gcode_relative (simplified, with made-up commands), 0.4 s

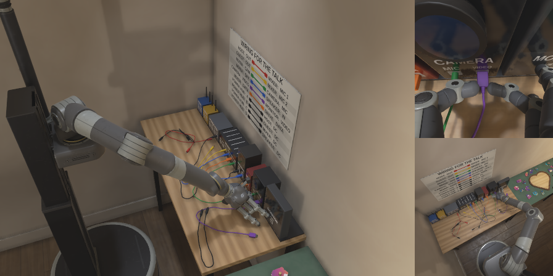R 742 -352 44, 72 -4 -69, -8 -100 -3, 12, tips 0 -19 159, 30 95 176, 0 16 161, -30 95 176. Base. Camera 156 -1349 1382, 26 72 -64, 94 -35 -1

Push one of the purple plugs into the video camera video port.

G91 G1 X-5.1 Y2.2 Z0.9 A0.0 B0.2 C-0.2 S0.0
M100 (base) 0.4 0.0 0.0
